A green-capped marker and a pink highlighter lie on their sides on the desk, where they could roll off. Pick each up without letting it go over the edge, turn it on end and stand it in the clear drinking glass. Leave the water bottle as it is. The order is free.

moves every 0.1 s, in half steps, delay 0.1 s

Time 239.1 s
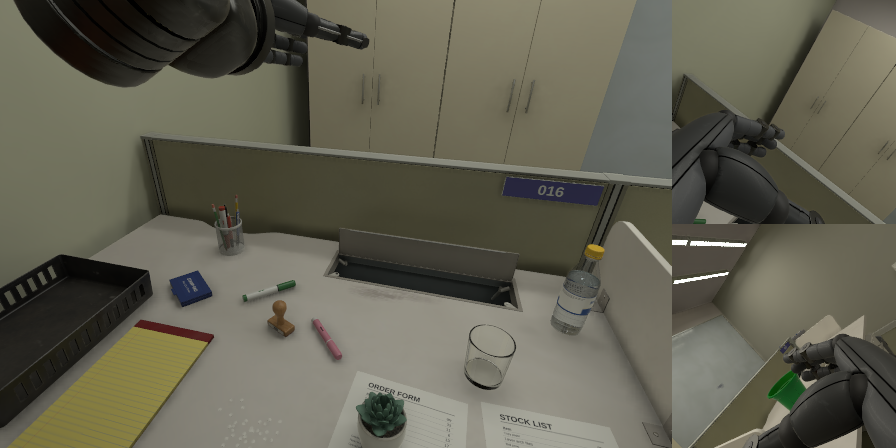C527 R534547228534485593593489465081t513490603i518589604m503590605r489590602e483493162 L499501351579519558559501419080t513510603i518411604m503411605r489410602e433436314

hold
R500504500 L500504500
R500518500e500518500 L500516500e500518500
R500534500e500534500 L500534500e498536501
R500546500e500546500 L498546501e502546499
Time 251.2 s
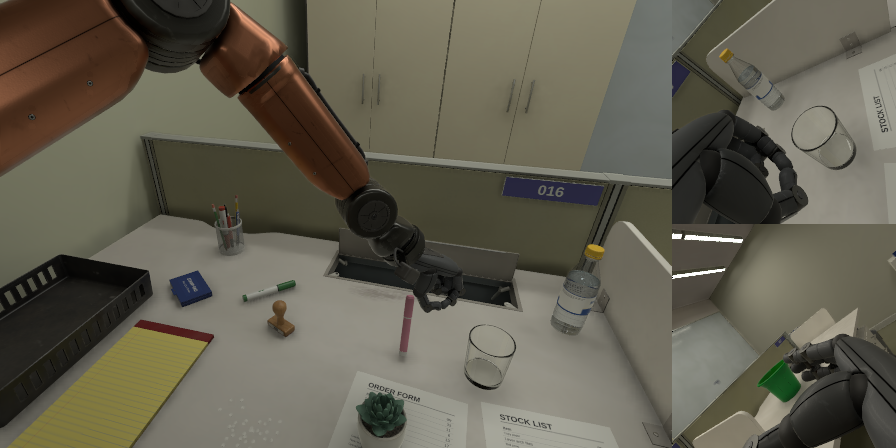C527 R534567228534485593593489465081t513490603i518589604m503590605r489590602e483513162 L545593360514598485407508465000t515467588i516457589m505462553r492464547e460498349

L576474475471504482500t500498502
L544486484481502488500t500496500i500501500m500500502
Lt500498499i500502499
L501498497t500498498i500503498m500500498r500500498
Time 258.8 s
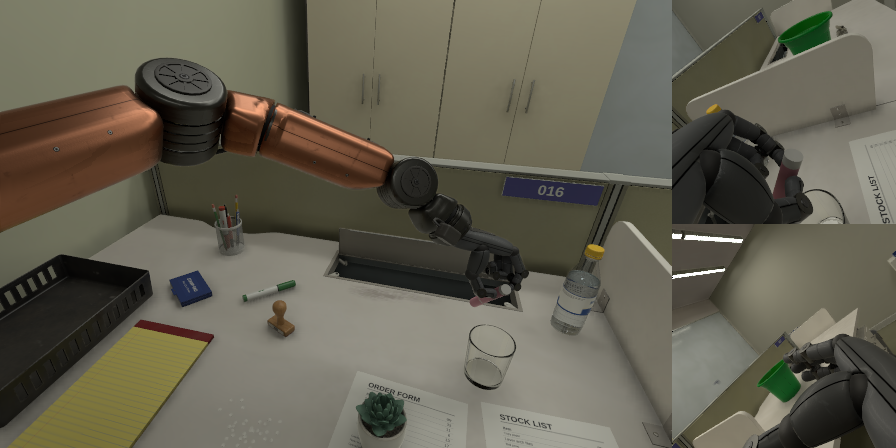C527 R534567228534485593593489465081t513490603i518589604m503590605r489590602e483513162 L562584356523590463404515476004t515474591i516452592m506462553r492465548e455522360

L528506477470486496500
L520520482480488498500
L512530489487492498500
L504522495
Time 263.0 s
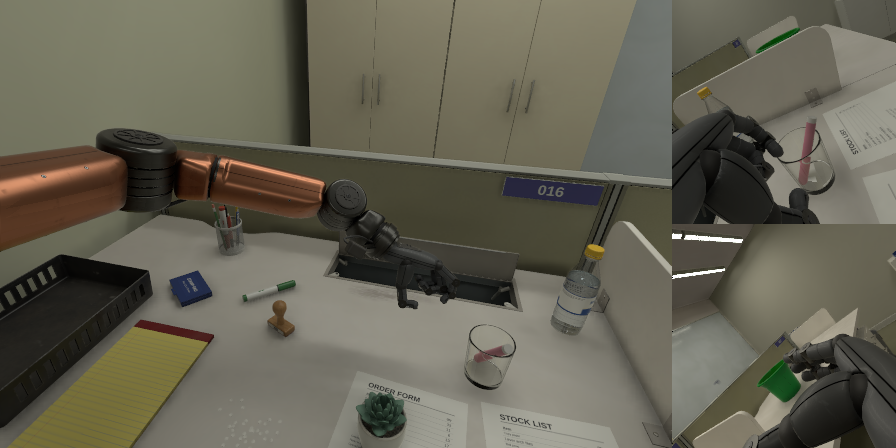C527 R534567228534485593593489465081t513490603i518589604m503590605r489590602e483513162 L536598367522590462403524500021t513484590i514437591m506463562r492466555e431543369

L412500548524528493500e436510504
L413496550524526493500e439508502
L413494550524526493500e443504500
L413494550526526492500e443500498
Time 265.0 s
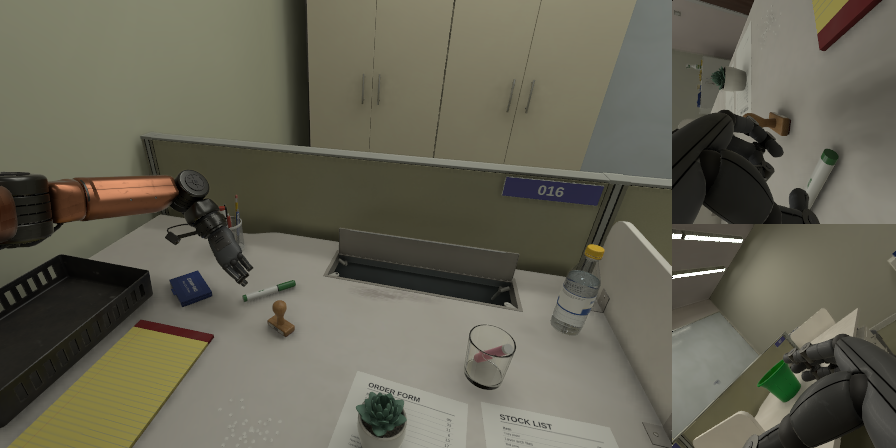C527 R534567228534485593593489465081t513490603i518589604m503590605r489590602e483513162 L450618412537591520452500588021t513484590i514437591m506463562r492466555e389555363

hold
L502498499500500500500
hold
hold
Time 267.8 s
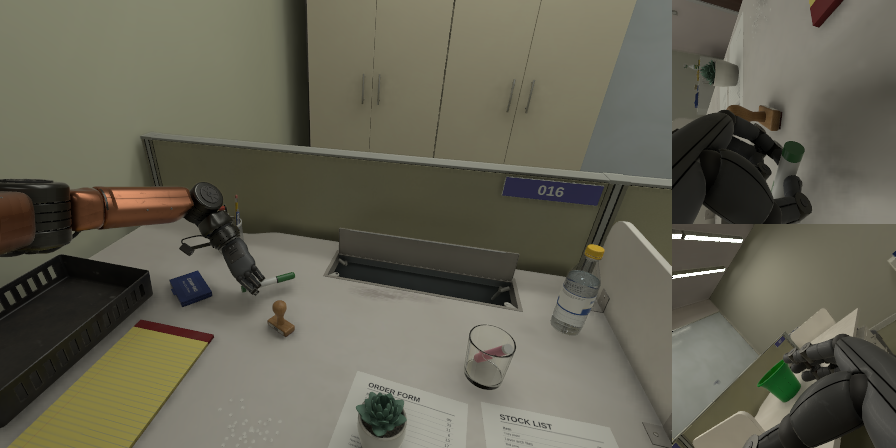C527 R534567228534485593593489465081t513490603i518589604m503590605r489590602e483513162 L457624411537591520452500588004t514473590i515451592m506463556r492466550e394558364

L500478500m500500498r500499498
Lm500499498
hold
hold
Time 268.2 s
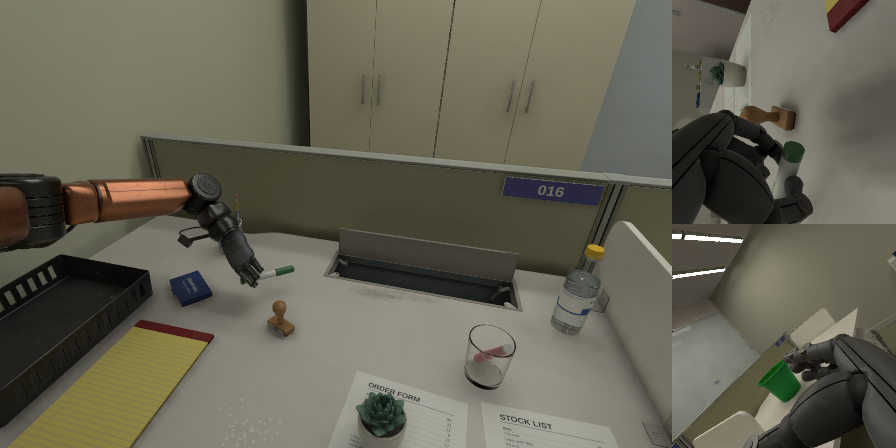C527 R534567228534485593593489465081t513490603i518589604m503590605r489590602e483513162 L457620411537591520452500588004t515474590i516451592m506463554r492465548e392556364

L516488491494496501500
L533474481488490502500
L553460472482484505500
L566452467477478508500
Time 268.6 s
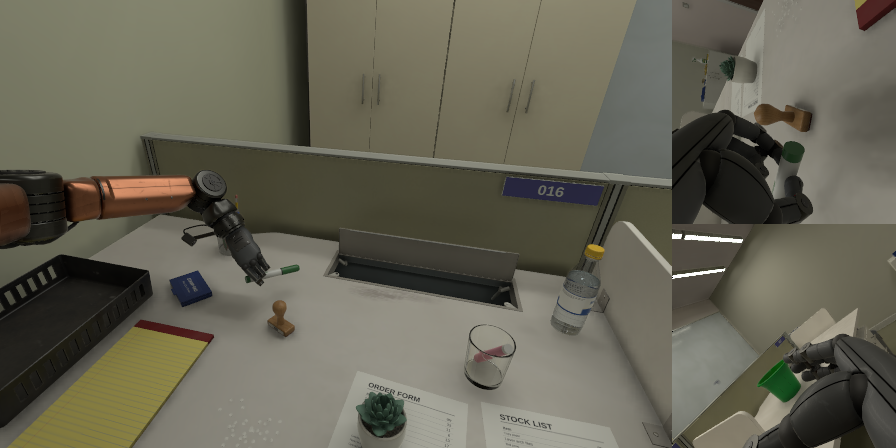C527 R534567228534485593593489465081t513490603i518589604m503590605r489590602e483513162 L462616408535592516448505585005t515474590i516451592m506462553r492465548e393555364

L575448462474476508500
L577446461472476507500e524484509
L577448461472476507500
L577450461472476507500
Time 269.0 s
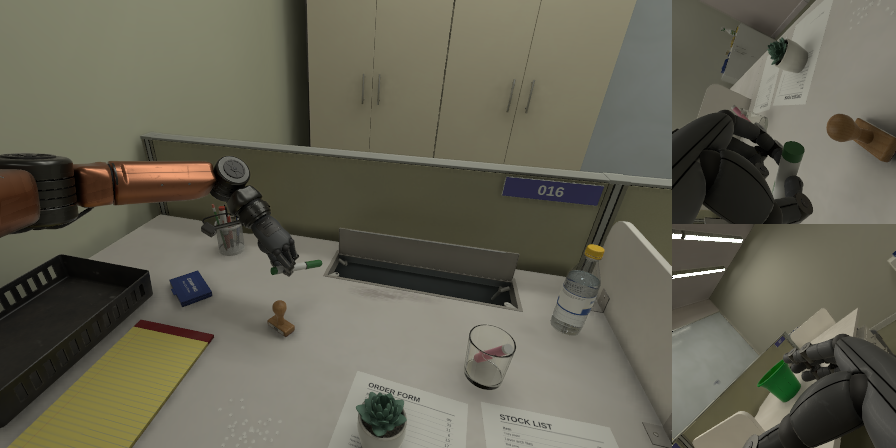C527 R534567228534485593593489465081t513490603i518589604m503590605r489590602e483513162 L478605400528596503433517572005t515474590i516451592m506462553r492465548e397550367

L576452459473474509500
L577452461473474509500
L577456461473476506500
L577460461473476506500
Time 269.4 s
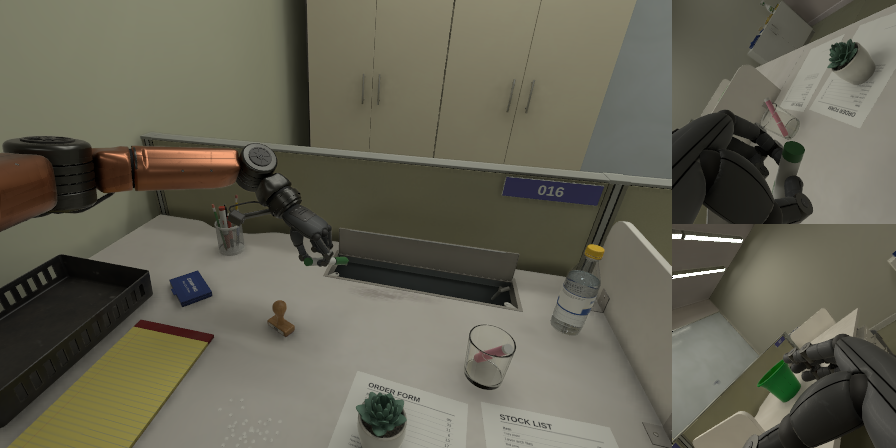C527 R534567228534485593593489465081t513490603i518589604m503590605r489590602e483513162 L495595391523597488420525554005t515474590i516451592m506462553r492465548e404545369

L575464462473474509500e537492504
L575466462473474509500e539492503
L576470459472476507500
L576474459472476507500
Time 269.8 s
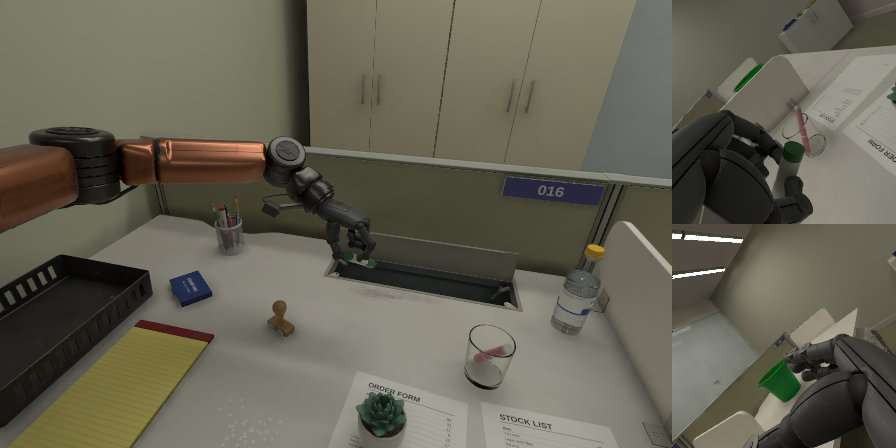C527 R534567228534485593593489465081t513490603i518589604m503590605r489590602e483513162 L511587382521594473410530532005t515474590i516451592m506462553r492465548e412542370

L575478462474474508500
L575482462474474508500
L576486459472476507500
L575488462472476507500
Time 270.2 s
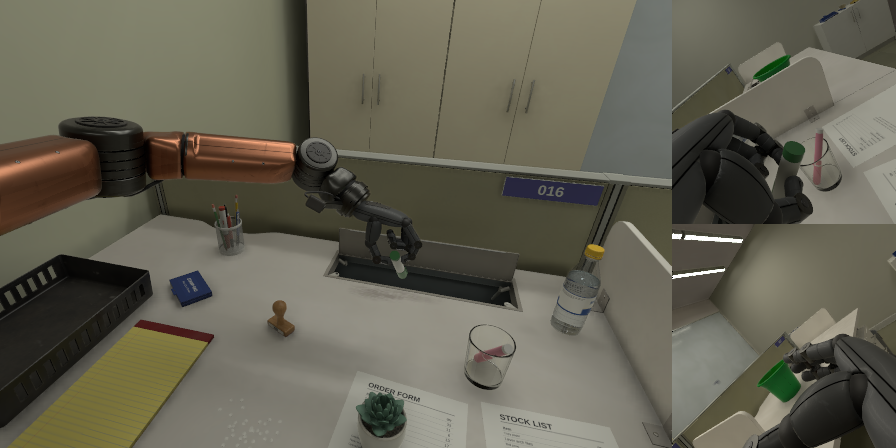C527 R534567228534485593593489465081t513490603i518589604m503590605r489590602e483513162 L528583373523588458405529508005t515474590i516451592m506462553r492465548e423539370

L575492462474474508500
L574496460474474508500
L574498460473474509500
L574502460473474509500
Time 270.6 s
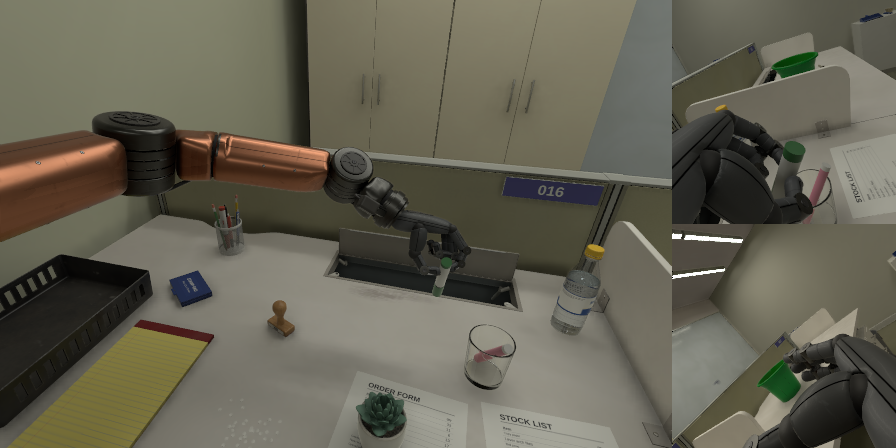C527 R534567228534485593593489465081t513490603i518589604m503590605r489590602e483513162 L545581364527579445404522485005t515474590i516451592m506462553r492465548e434537369

L572510461474476508500e558510481
L567518464478478506500
L550528474483484503500
L530530483489490501500
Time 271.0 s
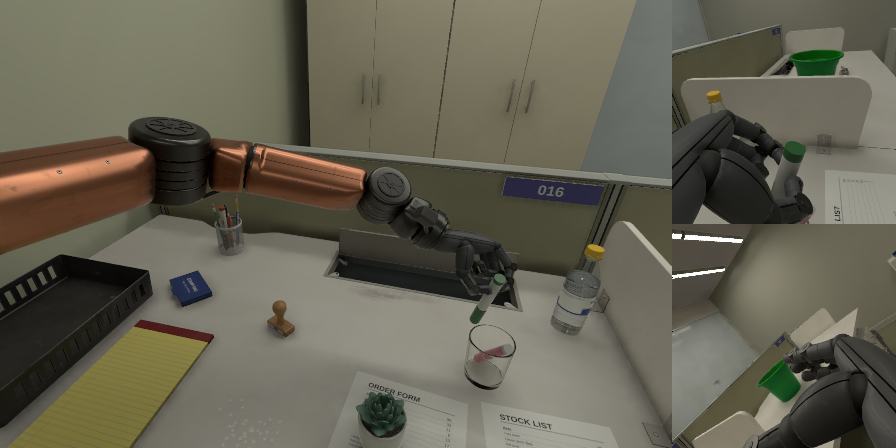C527 R534567228534485593593489465081t513490603i518589604m503590605r489590602e483513162 L560583355533570436407513465005t515474590i516451592m506462553r492465548e447538365

L512520493495494503500
hold
hold
hold
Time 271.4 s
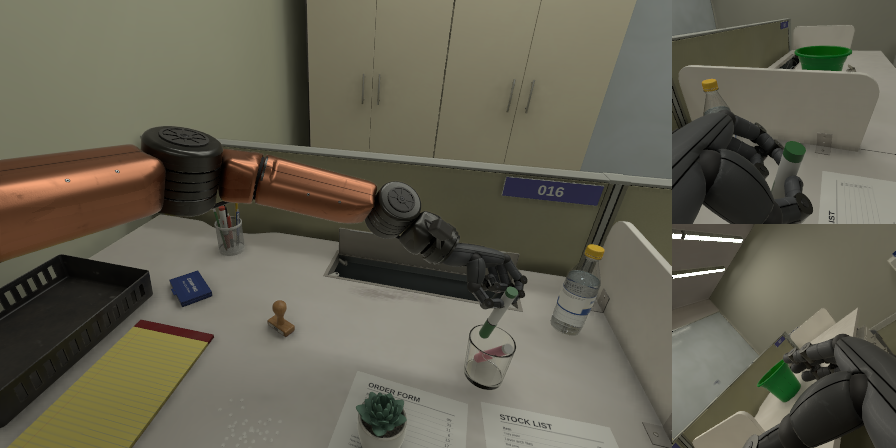C527 R534567228534485593593489465081t513490603i518589604m503590605r489590602e483513162 L563587354535568435408510462005t515474590i516451592m506462553r492465548e451541363

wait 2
L500510500499500498500
L499524503497500499500
L500538504
L501546506497500499500
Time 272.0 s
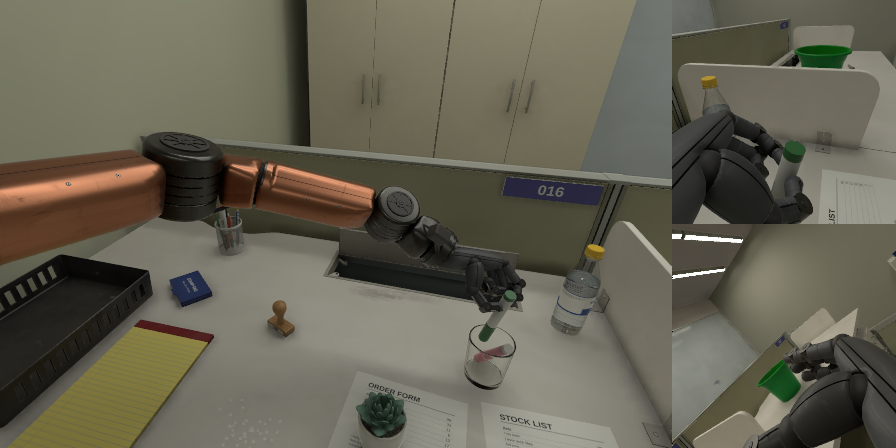C527 R534567228534485593593489465081t513490603i518589604m503590605r489590602e483513162 L563590354535567435408510462005t515474590i516451592m506462553r492465548e451543362

L499552505497500499500
L499550505497500499500
L499540503
L499528503
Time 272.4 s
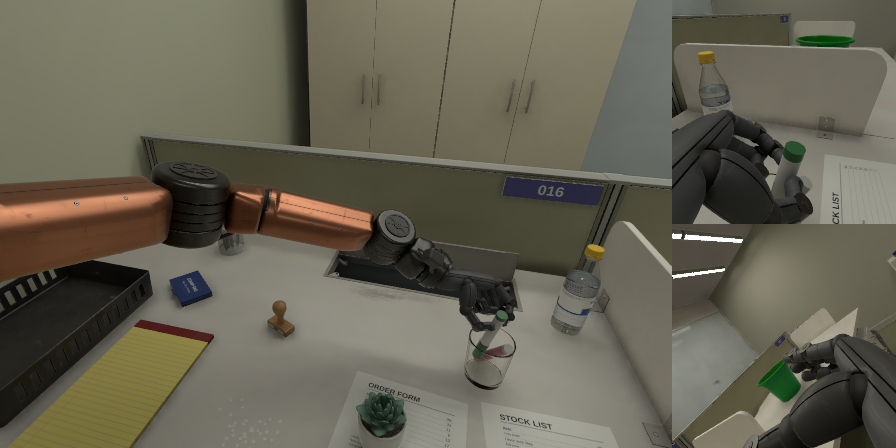C527 R534567228534485593593489465081t513490603i518589604m503590605r489590602e483513162 L563600356535566433408510461005t515474590i516451592m506462553r492465548e453552359

L499520503
L499514503t500497499i500503498r500499499
Lt500499500i500501500r500499500
Lt500501500i500499500r500501500
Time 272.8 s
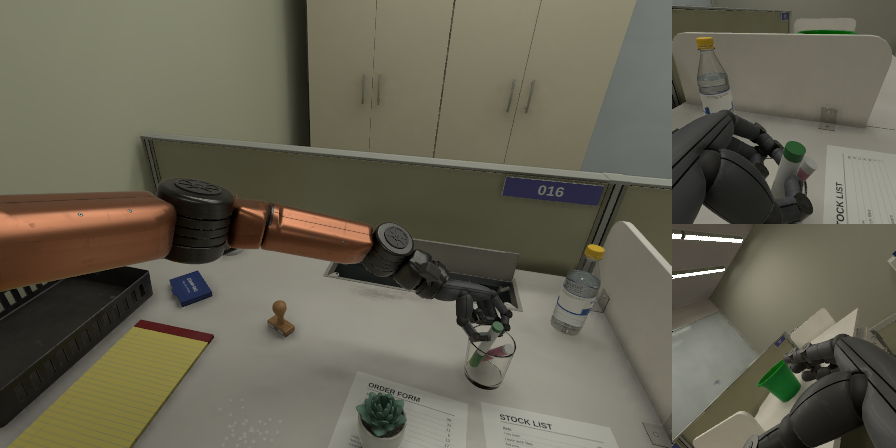C527 R534567228534485593593489465081t513490603i518589604m503590605r489590602e483513162 L563606356535565433408510461005t514474590i515451591m506462553r492465548e454556358

Lt500503500i500497500r500501501
Lt500505500i500495499
Lt499509500i499489500m500501504r500501503
Lt500505500i499492500m500501506r500501505
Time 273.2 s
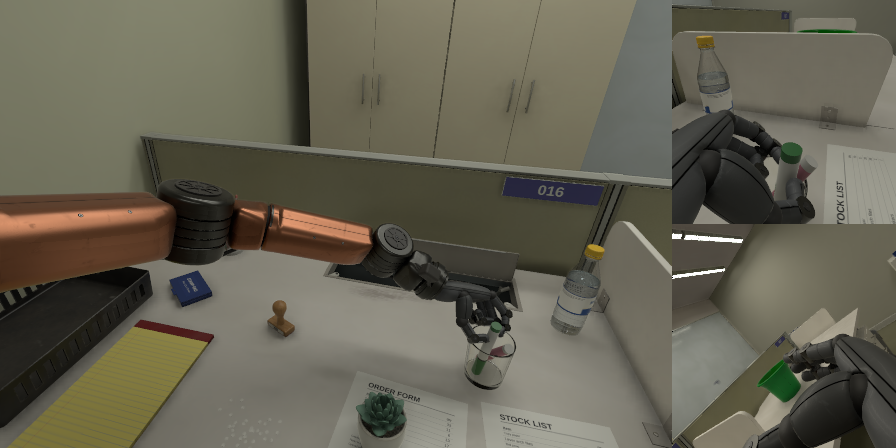C527 R534567228534485593593489465081t513490603i518589604m503590605r489590602e483513162 L563606356535566433408510461010t514477590i515448591m506462553r492465548e454556357

Lt500502500m500501506r500501505
Lm500500505r500500504
hold
hold
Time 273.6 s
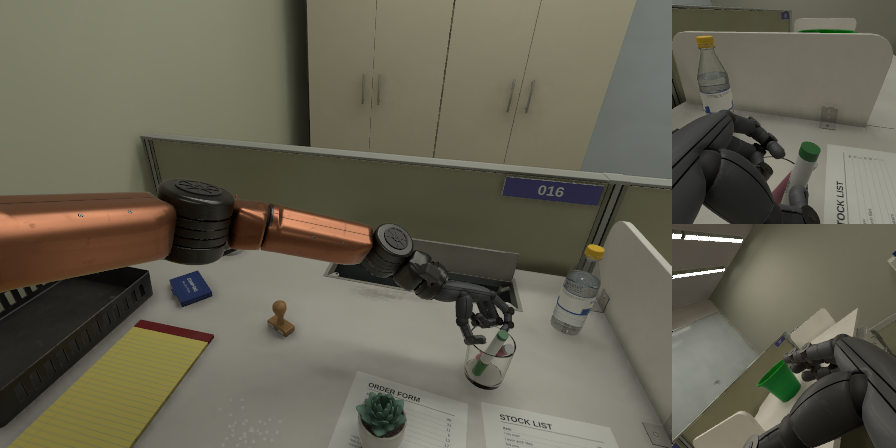C527 R534567228534485593593489465081t513490603i518589604m503590605r489590602e483513162 L563606356535566433408510461018t514482590i514440591m506464560r492467554e454556358

L499482498m500500501r500500501
L496462500t499503500i499496500
L491440508
L486424515t499505500i499495500
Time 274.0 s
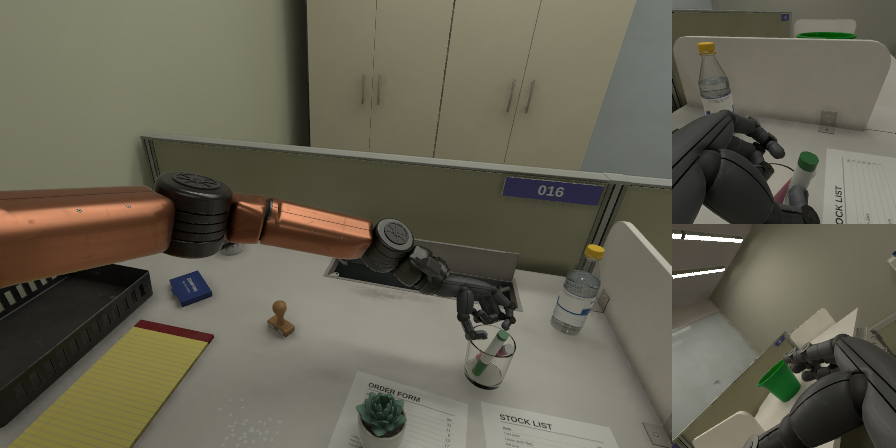C527 R534567228534485593593489465081t513490603i518589604m503590605r489590602e483513162 L562602356535566433408510461019t514483590i514439591m506463562r492466555e452553359

L481416527t498505500i499496500
L478416533t499505501i500495500
L475422542t500505502i500495502
L478430542i500495503e481466511
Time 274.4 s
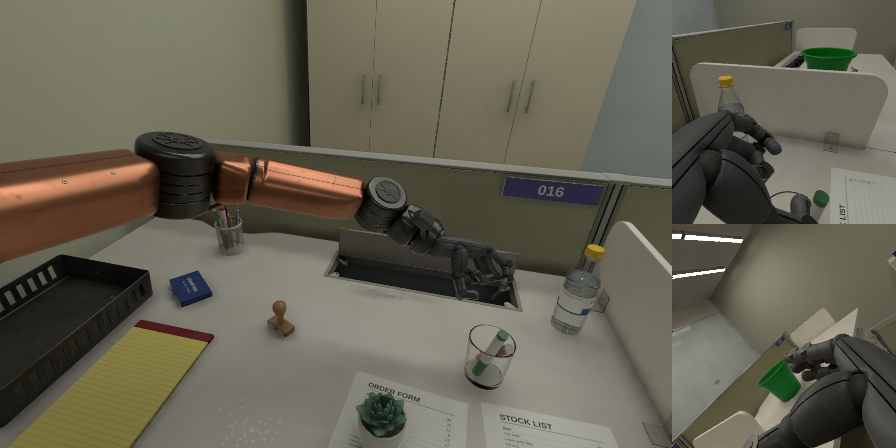C527 R534567228534485593593489465081t513490603i518589604m503590605r489590602e483513162 L559585361535566433408510461028t512489591i513433591m506463562r492466555e447541364

L481448536t500505504i499495505e483480507
L485464527
L492482514t500503503i500498502
L498492504
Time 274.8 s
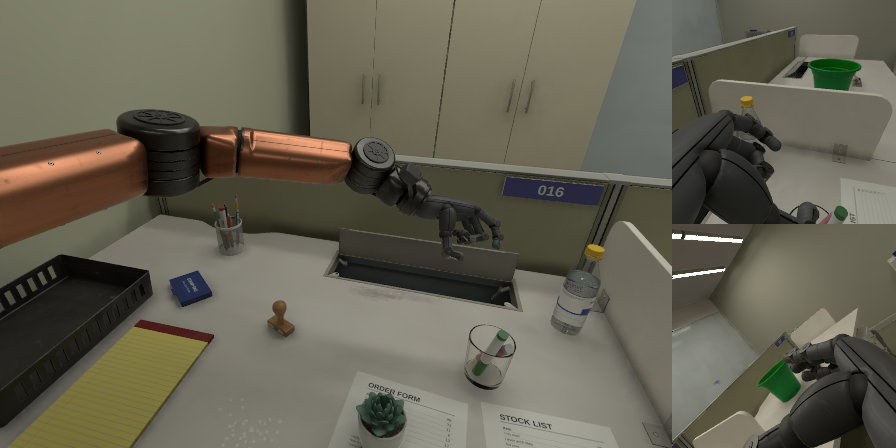C527 R534567228534485593593489465081t513490603i518589604m503590605r489590602e483513162 L554573369535565433408510461037t512494595i512426596m506463562r492466555e444535366

hold
L500500500
hold
hold
